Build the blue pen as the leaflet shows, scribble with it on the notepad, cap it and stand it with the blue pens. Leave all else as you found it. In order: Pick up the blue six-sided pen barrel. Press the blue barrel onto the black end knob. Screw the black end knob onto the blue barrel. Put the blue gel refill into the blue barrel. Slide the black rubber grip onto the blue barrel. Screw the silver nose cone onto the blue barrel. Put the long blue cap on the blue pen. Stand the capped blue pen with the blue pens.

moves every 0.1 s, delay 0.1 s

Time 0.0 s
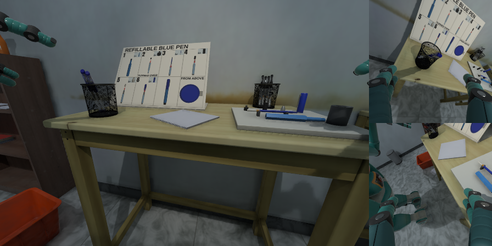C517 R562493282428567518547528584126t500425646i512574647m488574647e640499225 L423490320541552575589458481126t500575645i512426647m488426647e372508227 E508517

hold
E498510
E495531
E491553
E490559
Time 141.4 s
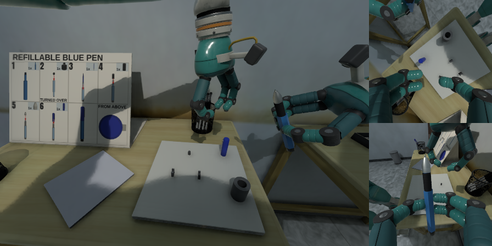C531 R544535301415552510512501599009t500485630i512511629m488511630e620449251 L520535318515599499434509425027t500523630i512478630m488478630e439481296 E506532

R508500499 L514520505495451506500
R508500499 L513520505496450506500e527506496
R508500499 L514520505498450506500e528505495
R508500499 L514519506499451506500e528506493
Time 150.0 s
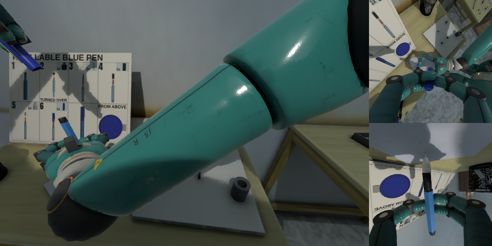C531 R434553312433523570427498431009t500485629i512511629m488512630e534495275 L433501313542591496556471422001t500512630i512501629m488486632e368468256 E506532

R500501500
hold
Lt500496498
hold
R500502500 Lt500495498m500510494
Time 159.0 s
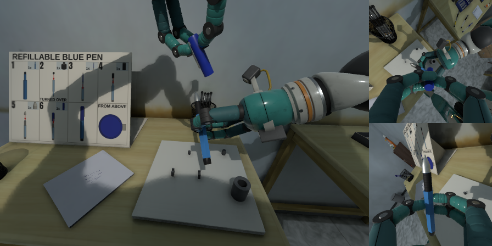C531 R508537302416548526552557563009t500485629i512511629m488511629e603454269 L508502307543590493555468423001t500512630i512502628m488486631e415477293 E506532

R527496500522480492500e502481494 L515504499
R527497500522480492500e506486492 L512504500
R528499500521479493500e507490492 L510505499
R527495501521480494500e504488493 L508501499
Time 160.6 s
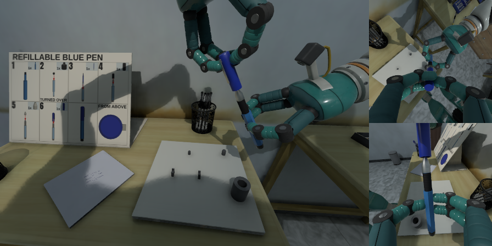C531 R529534302416553510513501599009t500485629i512511629m488511629e607443263 L519508305544589493554467422001t500512630i512502628m488486631e424480295 E506532

L505509500
L505508500
L504507500
L504508499
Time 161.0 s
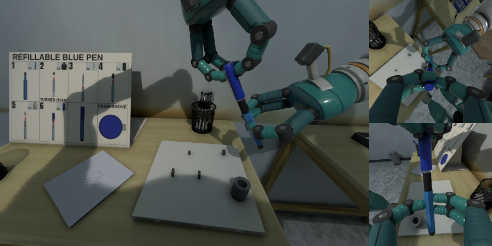C531 R529534302416553510513501599009t500485629i512511629m488511629e607443263 L521511305544589493554467423001t500512630i512502628m488486631e425482295 E506532

Rt500509496i500493496m500494498 L505508499
L505508500
L505508500
L504508500
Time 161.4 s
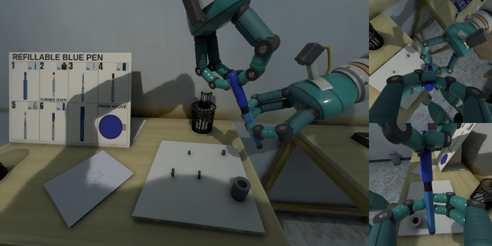C531 R529534302416553510513501599009t500485630i512511629m488511630e607443263 L523515305544589493554467422001t500512630i512502628m488486631e427484295 E506532

L503505500
hold
hold
hold
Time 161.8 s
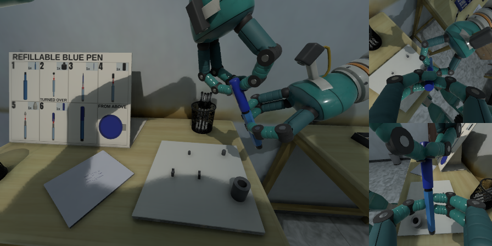C531 R529534302416553510513501599009t500485630i512511629m488511630e607443263 L524517305544589493554467422001t500512630i512502628m488486631e428485295 E506532

Rt500511494i500491495m500492496 L501502500t500491495i500503498m500515490
Ri500490494 L502504500t500490495
Rt500512493i500489494m500490495 L503505500i500504498m500516490
L502504500
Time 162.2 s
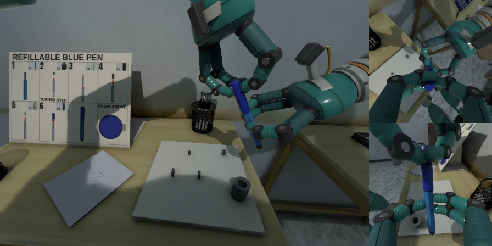C531 R529534302416553510513501599008t500486630i512511629m488511630e607443263 L524518305544589493554467422000t500512630i512503628m488486631e428486295 E506532

L502504499t500489494i500504497m500516489
L502505499t500488494i500504497m500517489
L503505499
L503506500
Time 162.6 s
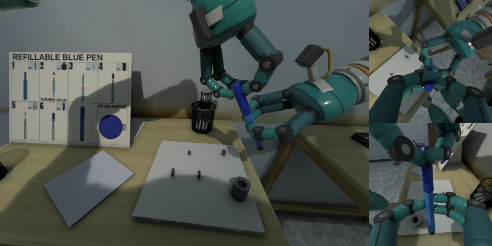C531 R529535302416553510513501599008t500486630i512511629m488511630e607443263 L525518305544589493554467422000t500512630i512503628m488486631e428486295 E506532

L503506500
L503507499
hold
hold
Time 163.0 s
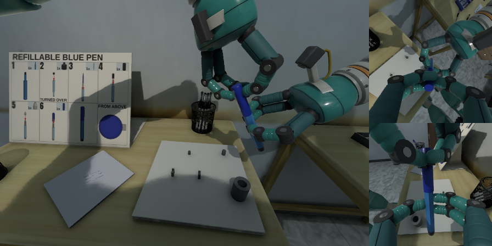C531 R530535302416553510513501599008t500486630i512511629m488511630e607443263 L525519305544589493554467422000t500512630i512504628m488486631e429487295 E506532

hold
hold
L502503499
L501501499
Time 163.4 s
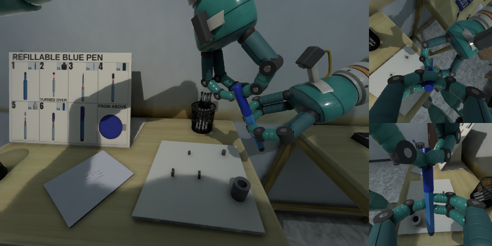C531 R530535302416553510513502599008t500486630i512511629m488511630e608443263 L525519305544589493554467422000t500511630i512504628m488486630e429487295 E506532

L500499499
L498498499
L498496499e496495500
L498495500
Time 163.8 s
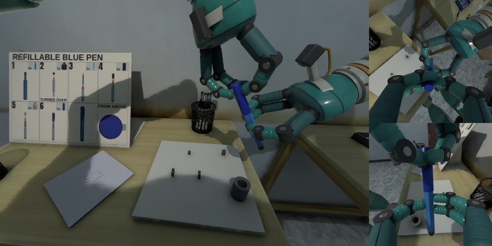C531 R529535302415552510513501599008t500485630i512511629m488511630e607443263 L525518305544589493554467423000t500511630i512504628m488486631e428486295 E506532

L498496500
L498497500
hold
hold
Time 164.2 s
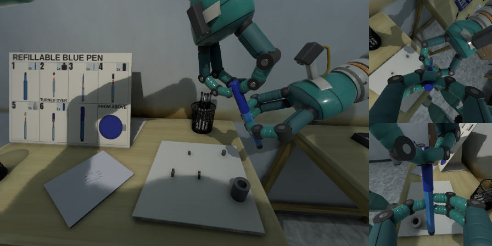C531 R528534302415552510512501599008t500485630i512511629m488511630e607443263 L524517305544589493554467422000t500511630i512503628m488486632e427485295 E506532

L499498500
hold
E502500
E518500
E548500
E582500
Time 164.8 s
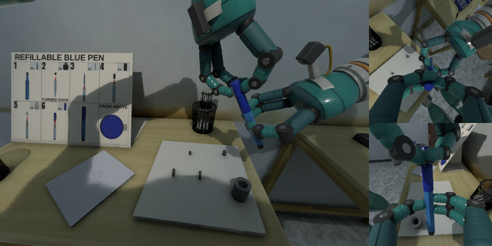C531 R529534302416552510513501599008t500485630i512511629m488511630e607442262 L524517304544589493553467422000t500511630i512503628m488486632e428485295 E507532

E607500
E614500
E600500
E569500
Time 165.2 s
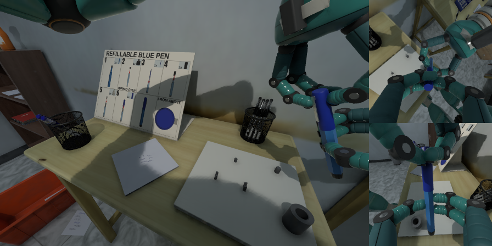C532 R551535290423552537544501590008t500485630i512511629m488511630e613444227 L548518294540589479526467409000t500511630i512503628m488486632e453486316 E529532

hold
hold
hold
hold
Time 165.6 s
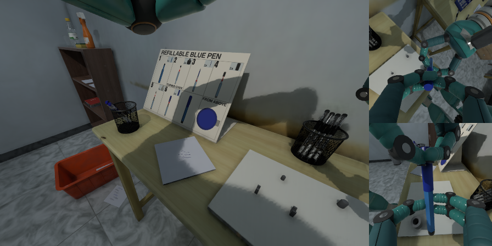C532 R567535272438552558569501572008t500485630i512511629m488511630e607443194 L565518277531589468497467406000t500511630i512503628m488486632e481486326 E543532

hold
hold
Rt500511494i500490495m500492496
Rt500505497i500495498m500496498 Lt500490494i500504496m500518487
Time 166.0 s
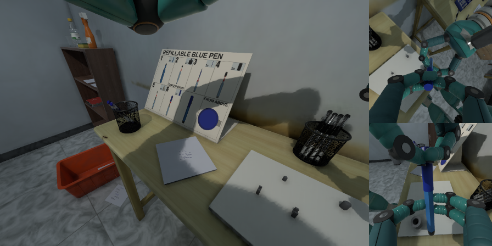C532 R567535271438552559570501572008t500485630i512511629m488511630e607443193 L565518276531589467496467406000t500511630i512503628m488486632e482486326 E543532

Rt500499500i500500501m500500501
Rt500498500i500502500m500502500
Rt500497500i500503500m500503500
Rt500497500i500504499m500504499
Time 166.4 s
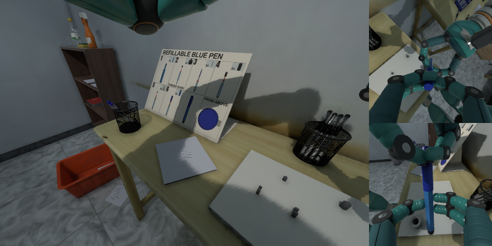C532 R568535271439553559570501572011t500483630i512512630m488512631e607443193 L565518276531589467496467406000t500511630i512503628m488486632e482486326 E543532

Rt500491500i500510500m500510500
Ri500511500m500511500
hold
Ri500505501
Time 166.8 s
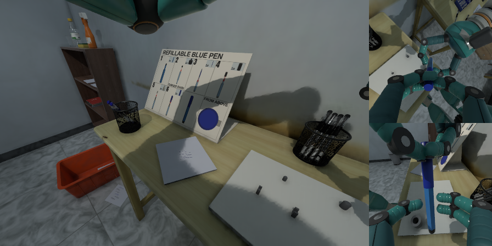C532 R568535271439553559570501572027t500476630i512520630m488520631e607444192 L565518276531589468496467406000t500511630i512503628m488486632e482486326 E543532

hold
hold
hold
R503498498
R506495495t500500499
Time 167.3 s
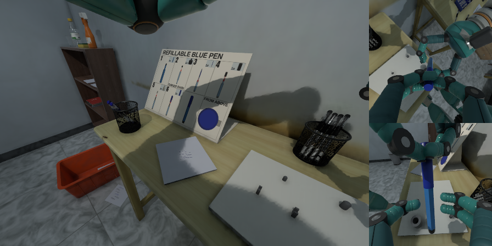C532 R568535271439553559570501572034t500474630i512525631m488525631e607444192 L565518276531589467496467406000t500511630i512503628m488486632e482486326 E543532

R510492490
R513489487
R517490484 L498495502
R519493482 L495488505
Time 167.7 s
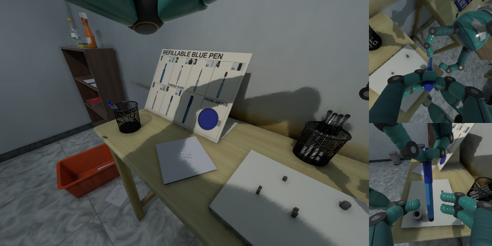C532 R573532266439553559570501572034t500474629i512525631m488525631e607440189 L565518276531589467496467406000t500511630i512503628m488486632e482486326 E543532

R524498478 L486483511500499501500
R529504473 L475481517500497503500
R531509470e504508480 L466483522501496504500
R531511470e505512479 L459486526502494506500
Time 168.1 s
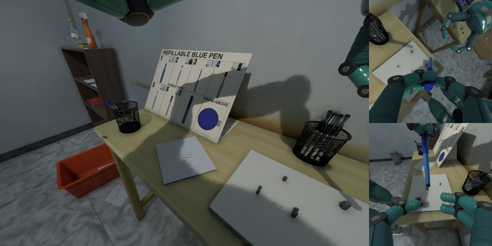C532 R584532256439553559570501572034t500474629i512525631m488525631e607439181 L557510282530590468500467406000t500511630i512503628m488486632e477482330 E543532

R527510474e504511483 L455488528502493507500
R521507480e502508489 L455489528502493507500
R513503488e501504494 L455488528502493507500
Re500501498 L455489527502493507500
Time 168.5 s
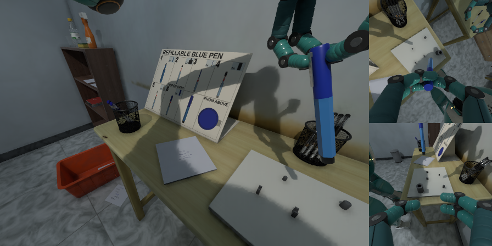C532 R595535246439552559570501571034t500474629i512525631m488525631e608443174 L538505294525593475512471405000t500511630i512503628m488486632e461477336 E543532

L455491528502493507500
L456488529502493506500
R500501500 L455492529502493507500
L456492529503493506500
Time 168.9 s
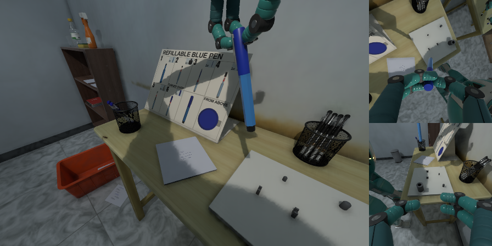C532 R595536245439552559570501572034t500474629i512525631m488525631e608444173 L519501307518596480525475406000t500511630i512503628m488486632e443471338 E543532

L457493529503493506500
L456495530503493506500
L456496531503493506500
L457497531503493506500
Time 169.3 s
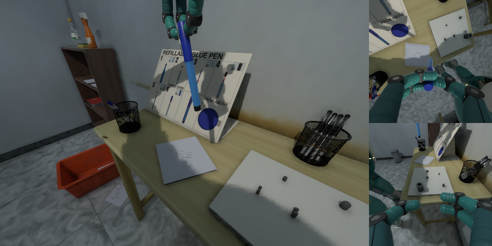C532 R595536245439552559570501572034t500474629i512525631m488525631e608444173 L499498320512598486537482409000t500511630i512503628m488486632e423464335 E543532

L457498532503492506500
L457499532504492506500
L457501532504492505500
L457502532504492505500
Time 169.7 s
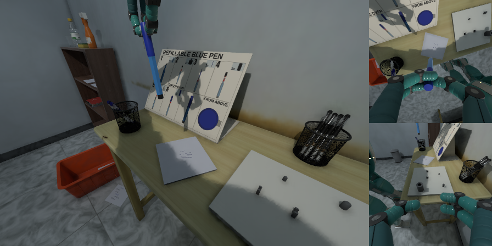C532 R595536245439552559570501572034t500474629i512525631m488525631e608444173 L480498334505600492548490413000t500511630i512503628m488486632e407455328 E543532

L458502532504493505500
L459502533504493505500
L458503533505492505500
L458503533505492505500
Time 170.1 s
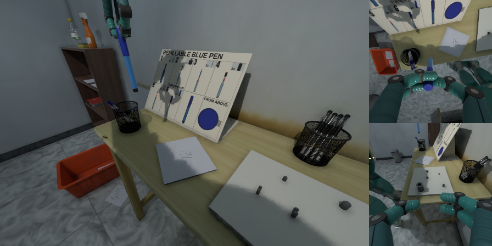C532 R595536245439552559570501572034t500474629i512525631m488525631e608444173 L462499348499600497558498419000t500511630i512503628m488486632e396445318 E543532

L463502528504493504500t500494497i500502498m500516489
L471502522503495503500t500493497
L482501513503497502500t500494497i500501498
L494500505
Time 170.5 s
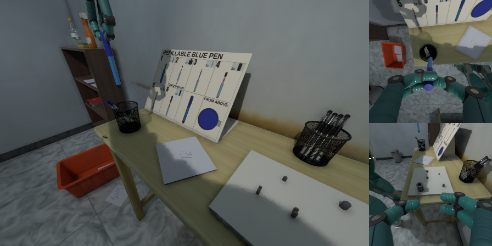C532 R595536245439552559570501572034t500474629i512525631m488525631e608444173 L447500360494600502565506425000t500511630i512504628m488486632e393438312 E543532

hold
hold
L503505502
L506511504
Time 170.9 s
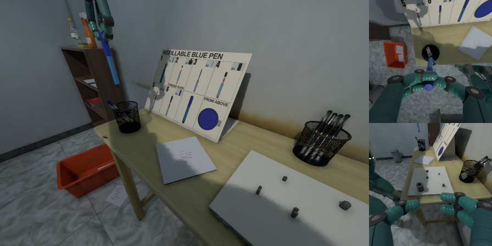C532 R595536245439552559570501572034t500474629i512525631m488525631e608444173 L447500360493600504566507425000t500511630i512503628m488486632e392437311 E543532

L510518505
L511522505
L509528502501500501500
L505533499503499501500
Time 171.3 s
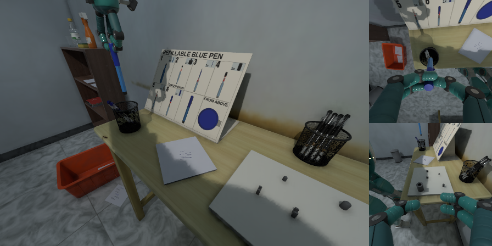C532 R595536245439552559570501572034t500474629i512525631m488525631e608444173 L451508362493600504566507425000t500511630i512503628m488486632e394443316 E543532

L503535496504500501500
L502535495504500501500t500493497i500502498m500516489
L502535495504500501500
L501535495504500501500
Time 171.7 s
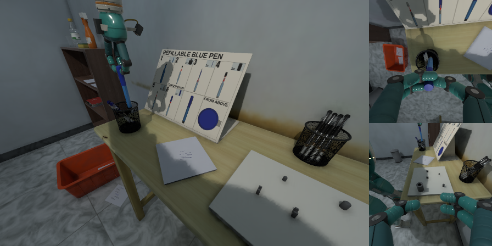C532 R595536245439552559570501572034t500474629i512525631m488525631e608444174 L452523361491599509566512426000t500511630i512503628m488486632e395448318 E543532

L501531495504500501500
L501525495504500501500
L502520496504500501500
L502517497503500501500
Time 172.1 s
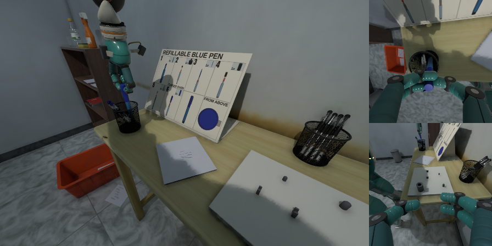C532 R595536245439552559570501572034t500474629i512525631m488525631e608444173 L452536359490598515566518427000t500511630i512503628m488486632e395453320 E543532

L501515498
L500512498501500500500e503503503
L500507499
L500504500
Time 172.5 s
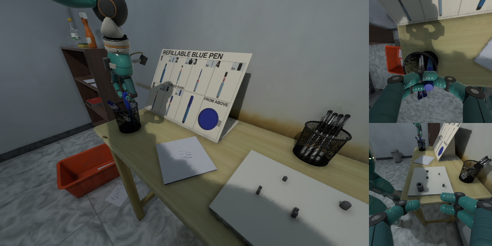C532 R595536245439552559570501572034t500474629i512525631m488525631e608444173 L453542358489598517566520427000t500511630i512503628m488486631e396456321 E543532

hold
Lt500491496i500503497m500517488
Lt500490495i500504497m500518488
hold
Lt500492496i500503497m500514491
Lt500497499i500501499m500505497
Lt500501500i500499500m500499500
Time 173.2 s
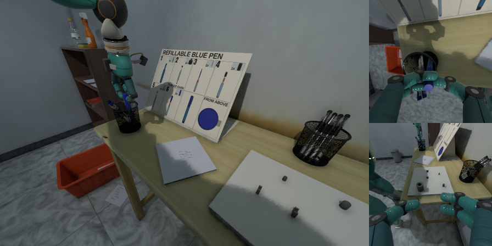C532 R595536245439552559570501572034t500474629i512525631m488525631e608444174 L453542358489598517566520427000t500511630i512504628m488486631e396456321 E543532

Lt500503500i500497500m500498500
Lt500504500i500496500m500497500
Lt500505500i500495500m500496500
L500501500t500512500i500479502m500489500
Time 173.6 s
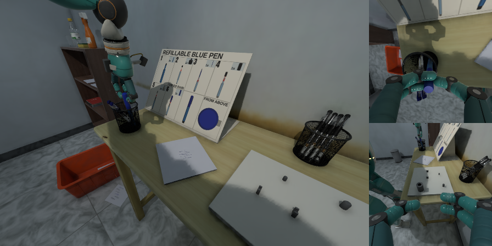C532 R595535245439552559570501572034t500474629i512525631m488525631e608444173 L453542358489598517566520427005t500514630i512501628m488483631e396456321 E543532

Lt500508500i500480502m500492500
Lm500497500
Li500491501m500502500
hold
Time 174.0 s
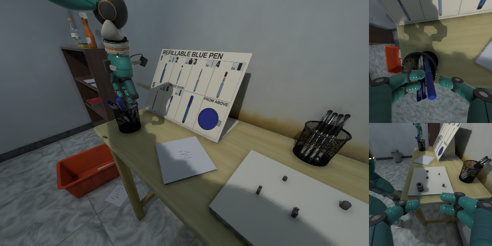C532 R595535245439552559570501572034t500474629i512525631m488525631e608444173 L453543358489598517566520427027t500523630i512482630m488476631e396456321 E543532

hold
L500499500
L500495499
L500490498
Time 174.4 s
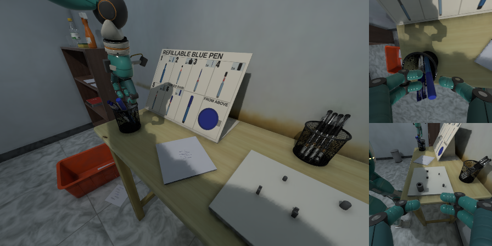C532 R595535245439552559570501572034t500474629i512525631m488525631e608444173 L453542358489598517566520427028t500523630i512479630m488478631e396456321 E543532

L501485497
L501482495t500503499i500496500m500497499
L501479492t500511501i500488502m500489501
L502475488
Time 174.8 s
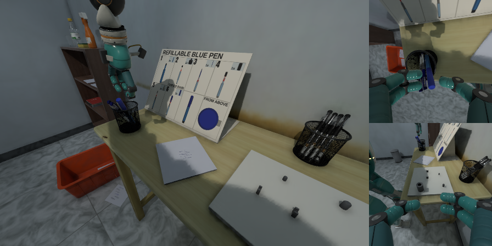C532 R595535245439552559570501572034t500474629i512525631m488525631e608444173 L453536356489598517566520427030t500525629i512477630m488477631e395452320 E543532

L504469481i500492501
L505465473
L506464470
L506465470
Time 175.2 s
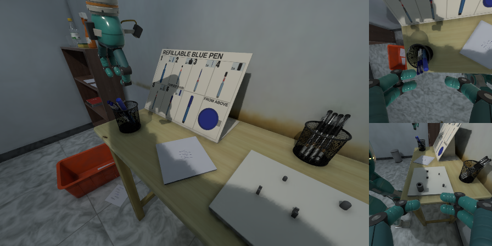C532 R595535245439552559570501572034t500474629i512525631m488525631e608444173 L455522347489598518566520427049t500534631i512467632m488468632e394443315 E543532

L505471476
L504478482
L502489490
hold
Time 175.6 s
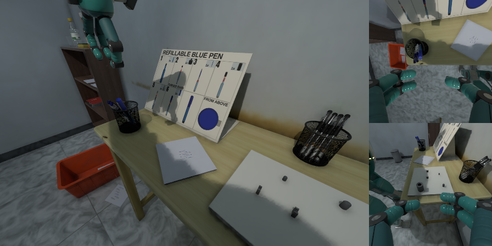C532 R595536245439552559570501572034t500474629i512525631m488525631e608444174 L457510337489598518566520427050t500534631i512467632m488467632e392436311 E543532

hold
hold
hold
hold
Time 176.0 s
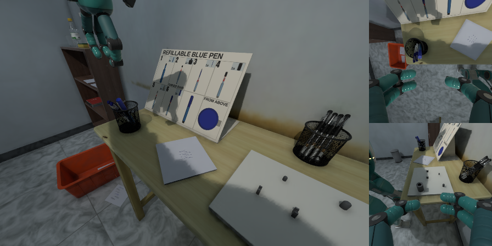C532 R595536245439552559570501572034t500474629i512525631m488525631e608444173 L457510337489598517566520427050t500534631i512467632m488467632e392436310 E543532

hold
hold
hold
hold
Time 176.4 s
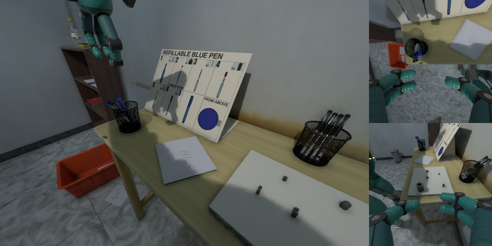C532 R595535245439552559570501572034t500474629i512525631m488525631e608444173 L457510337489598517566520427050t500534631i512467632m488467632e392436310 E543532

done
